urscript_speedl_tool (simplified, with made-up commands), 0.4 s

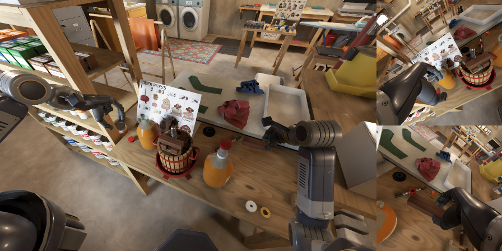R 317 476 334, -13 99 1, 39 4 92, 24, tips 16 27 124, 24 66 125, 7 66 125, -10 43 56, -22 42 51. L -266 372 362, 14 99 -3, -41 3 -91, 37, tips 15 -21 124, 24 -73 126, 6 -73 125, -10 -40 66, -21 -39 60. Base. Camera 1493, 0 74 68, 100 0 0

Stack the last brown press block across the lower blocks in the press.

right: speedl(in_tool([0.252, 0.051, -0.036, 0.00, 0.01, 0.01]), a=5)
right: rq_move(230)
right: set_thumb([0.000, 0.000, 0.000])
right: set_index([0.000, 0.000, 0.000])
right: set_middle([0.000, 0.000, 0.000])
right: set_ring([0.000, 0.000, 0.000])
right: set_little([0.000, 0.000, 0.000])
left: speedl(in_tool([0.000, 0.000, 0.000, 0.00, 0.00, 0.00]), a=5)
left: rq_move(157)
left: set_thumb([0.000, 0.000, 0.000])
left: set_index([0.000, 0.000, 0.000])
left: set_middle([0.000, 0.000, 0.000])
left: set_ring([0.000, 0.000, 0.000])
left: set_little([0.000, 0.000, 0.000])
set_base([0.000, 0.000, 0.000])
